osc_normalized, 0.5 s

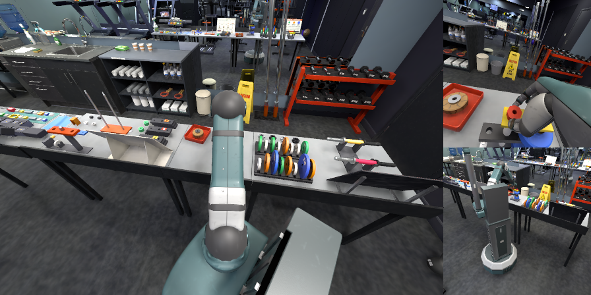R 491 -526 980, 42 5 -90, 12 -99 0, 11, tips 9 30 123, 17 66 126, 7 45 62. Base. Head -52 46. Camera -10 109 1641, 43 -55 -72, -79 -62 0

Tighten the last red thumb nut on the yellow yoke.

[-0.006, 0.001, -0.005, 0.010, -0.269, -0.205, 1.00, 0.018, 0.000, 0.000, 0.001, -0.007, -0.004, 0.000, 0.000, 0.000, 0.000, 0.000, 0.000, 0.000, 0.000]
